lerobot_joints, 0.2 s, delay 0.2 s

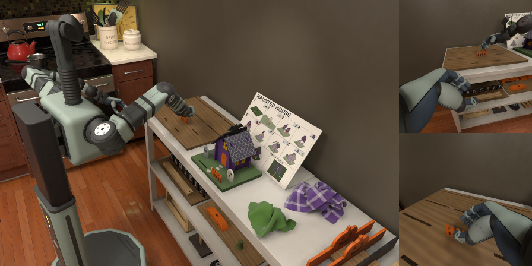R joints 112 -4 23 73 -3 12 31, 671 48 76, 16 69 -70, 98 -21 1, 25, tips 13 20 104, 18 58 105, 3 58 105, -10 60 102. L joints 43 100 114 126 14 -10 -46, 403 271 81, 0 -71 -70, -100 0 0, 26, tips 13 -20 104, 18 -58 105, 4 -59 105, -10 -59 102. Torso joints 727. Base. Camera -355 -1117 943, 59 60 -54, 72 -69 3
{"right_j1.pos": 111.8, "right_j2.pos": -3.8, "right_j3.pos": 23.1, "right_j4.pos": 73.0, "right_j5.pos": -3.5, "right_j6.pos": 12.3, "right_j7.pos": 31.3, "right_grip.pos": 32, "right_thumb_x.pos": 12.5, "right_thumb_y.pos": 20.3, "right_thumb_z.pos": 104.2, "right_index_x.pos": 17.7, "right_index_y.pos": 58.4, "right_index_z.pos": 105.3, "right_middle_x.pos": 3.2, "right_middle_y.pos": 58.4, "right_middle_z.pos": 105.0, "right_ring_x.pos": -10.4, "right_ring_y.pos": 59.5, "right_ring_z.pos": 102.4, "left_j1.pos": 43.3, "left_j2.pos": 100.1, "left_j3.pos": 114.2, "left_j4.pos": 126.2, "left_j5.pos": 13.9, "left_j6.pos": -9.9, "left_j7.pos": -45.9, "left_grip.pos": 32, "left_thumb_x.pos": 13.0, "left_thumb_y.pos": -20.1, "left_thumb_z.pos": 104.2, "left_index_x.pos": 17.5, "left_index_y.pos": -58.5, "left_index_z.pos": 105.2, "left_middle_x.pos": 3.9, "left_middle_y.pos": -58.8, "left_middle_z.pos": 104.7, "left_ring_x.pos": -10.1, "left_ring_y.pos": -59.0, "left_ring_z.pos": 102.0, "t1.pos": 726.8, "forward.pos": 0.0, "left.pos": 0.0, "turn_left.pos": 0.0}

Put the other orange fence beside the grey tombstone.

{"right_j1.pos": 107.1, "right_j2.pos": -5.2, "right_j3.pos": 22.6, "right_j4.pos": 69.3, "right_j5.pos": -3.9, "right_j6.pos": 13.3, "right_j7.pos": 30.8, "right_grip.pos": 23, "right_thumb_x.pos": 12.7, "right_thumb_y.pos": 23.9, "right_thumb_z.pos": 104.1, "right_index_x.pos": 17.7, "right_index_y.pos": 54.4, "right_index_z.pos": 104.8, "right_middle_x.pos": 3.2, "right_middle_y.pos": 55.5, "right_middle_z.pos": 105.0, "right_ring_x.pos": -10.4, "right_ring_y.pos": 55.6, "right_ring_z.pos": 102.4, "left_j1.pos": 43.3, "left_j2.pos": 100.1, "left_j3.pos": 114.2, "left_j4.pos": 126.2, "left_j5.pos": 13.9, "left_j6.pos": -9.9, "left_j7.pos": -45.9, "left_grip.pos": 32, "left_thumb_x.pos": 13.2, "left_thumb_y.pos": -19.8, "left_thumb_z.pos": 103.9, "left_index_x.pos": 17.5, "left_index_y.pos": -58.4, "left_index_z.pos": 105.2, "left_middle_x.pos": 3.9, "left_middle_y.pos": -58.8, "left_middle_z.pos": 104.8, "left_ring_x.pos": -10.1, "left_ring_y.pos": -58.9, "left_ring_z.pos": 102.0, "t1.pos": 726.8, "forward.pos": 0.0, "left.pos": 0.0, "turn_left.pos": 0.0}
